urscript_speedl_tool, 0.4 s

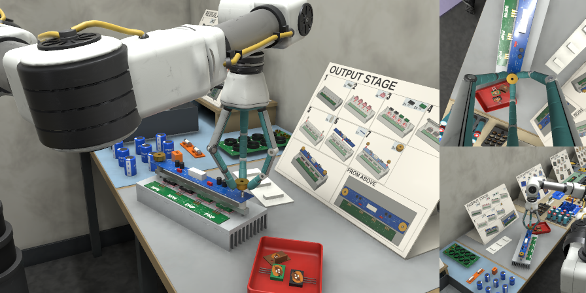R 40 350 719, -1 100 0, 89 1 45, 21, tips 0 -19 199, 14 8 199, -14 8 199. Base. Camera 1246, 0 36 93, 100 0 0

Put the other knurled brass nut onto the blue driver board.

speedl(in_tool([-0.002, 0.002, 0.008, -0.02, -0.02, -0.61]), a=5)
rq_move(245)
set_thumb([0.000, 0.005, -0.002])
set_index([-0.002, 0.000, 0.000])
set_middle([0.004, -0.002, 0.000])
set_base([0.000, 0.000, 0.000])
